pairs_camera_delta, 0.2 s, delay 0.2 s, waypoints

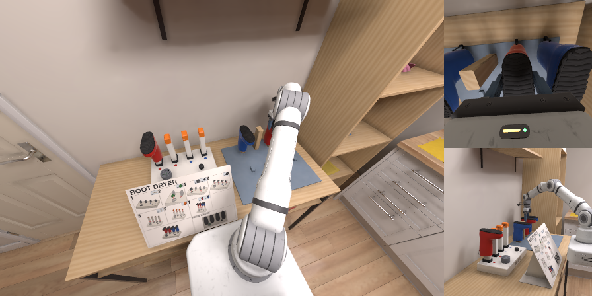R 334 -137 964, 0 68 73, 96 -21 20, 62. Base. Head -17 47. Camera 792, 0 -68 -73

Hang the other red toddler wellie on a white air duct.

position x=+0 y=-51 z=-55 rotation rx=+0.4 ry=+0.0 rz=-0.1 grip=-9 | base forward=-1 left=+0 turn_left=+0.0
